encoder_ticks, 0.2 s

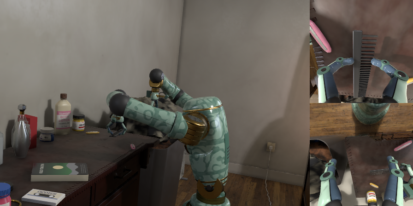R joints 112 47 -62 123 116 -115 -7, 331 -135 136, -1 0 -100, 0 100 0, 83, tips 0 -50 96, 0 49 97. L joints 121 22 -100 94 -75 87 77, 444 20 40, 0 1 -100, 99 12 0, 26, tips 0 21 86, 0 -16 85. Torso joints 150. Camera -210 1467 457, 31 -94 -16, -94 -33 9
3321,2588,1348,3445,3363,739,1963,83,0,-50,96,0,49,97,3419,2298,915,3115,1197,3032,2920,26,0,21,86,0,-16,85,150

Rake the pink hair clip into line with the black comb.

3321,2588,1348,3445,3363,739,1963,83,0,-49,96,0,49,97,3444,2379,916,3287,1203,3018,3071,11,0,3,71,0,7,68,150
